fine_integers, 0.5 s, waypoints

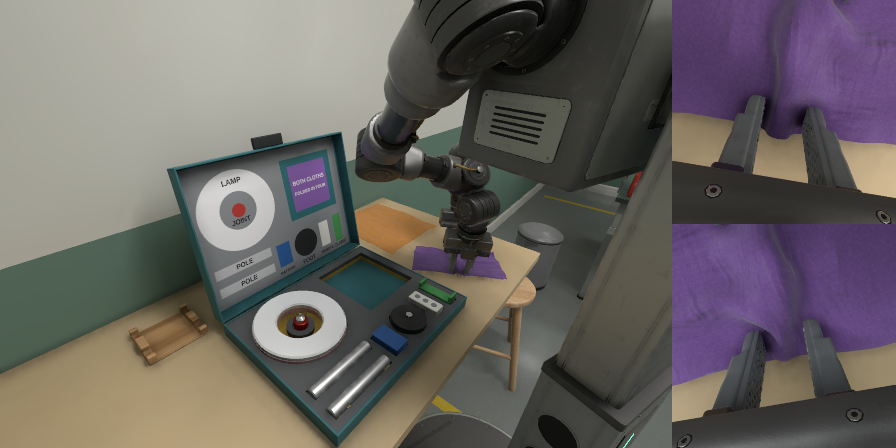R 349 -146 15, -16 13 -98, 64 77 0, 30. L 275 -86 15, 16 -14 -98, -64 -77 0, 30. Base. Camera -225 582 546, 77 -43 -47, -48 -88 2
34893,-14644,1509,-9977,-27720,-1049,3015,27513,-8569,1546,28695,-10438,3015,3021,0,0,0

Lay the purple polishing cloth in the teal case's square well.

35345,-14192,1296,-9975,-27712,-1052,1825,27943,-8061,1337,28692,-10442,3022,1819,-8,1,6
